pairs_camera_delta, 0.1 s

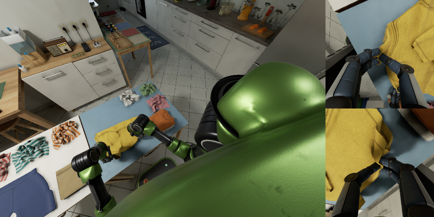R -175 201 790, 5 60 80, 97 16 -19, 0, tips 0 -7 143, 12 8 145, -12 8 145. L -333 299 686, 6 60 80, -24 -77 59, 0, tips 0 6 144, 12 -7 146, -12 -6 146. Base. Camera 1637, 0 -53 -85

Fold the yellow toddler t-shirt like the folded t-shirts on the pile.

R: position x=-5 y=-11 z=+0 rotation rx=-3.0 ry=+1.8 rz=-0.9 thumb thumb_x=+0 thumb_y=+1 thumb_z=+0 index index_x=+0 index_y=-2 index_z=-1 middle middle_x=+0 middle_y=-2 middle_z=-1 | L: position x=-10 y=-25 z=-2 rotation rx=-3.0 ry=+2.0 rz=-0.6 thumb thumb_x=+0 thumb_y=-3 thumb_z=-1 index index_x=+0 index_y=+3 index_z=-1 middle middle_x=+0 middle_y=+3 middle_z=-1 | base forward=+0 left=+0 turn_left=+0.0
